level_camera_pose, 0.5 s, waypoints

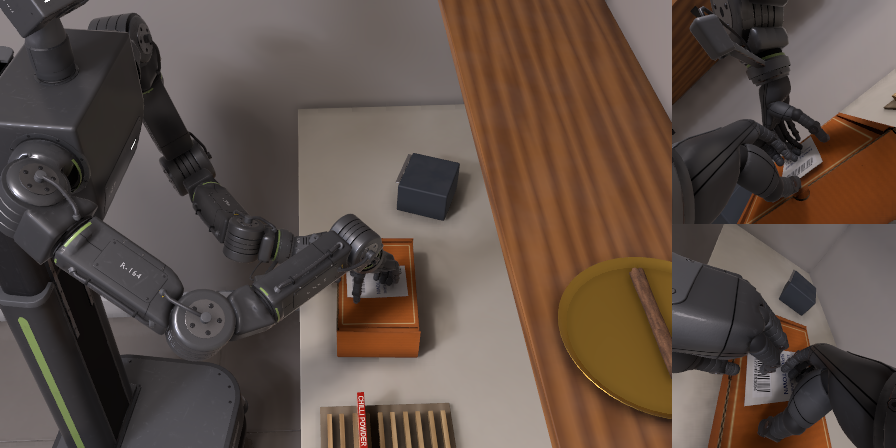R 53 1133 961, -9 99 -14, 57 17 80, 62, tips 12 2 104, 18 77 105, 3 76 105, -10 77 102, -23 78 91. L 8 1125 987, 59 81 -2, -81 59 -6, 22, tips 13 -22 104, 17 -57 105, 3 -57 105, -11 -58 102, -23 -59 92. Base. Camera 1230, 0 71 71, 100 1 0
R513783490491599486557517580062t500500500i500500500m500500500r500500500l500500500 L502781497559581498419559494022t500500500i500500500m500500500r500500500l500500500 B500500500

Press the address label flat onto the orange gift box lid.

R513784490490598486557517580064m500505500l501499500 L500787494559581498419559494046t500512500i500488500m500488500r500488500l500488500
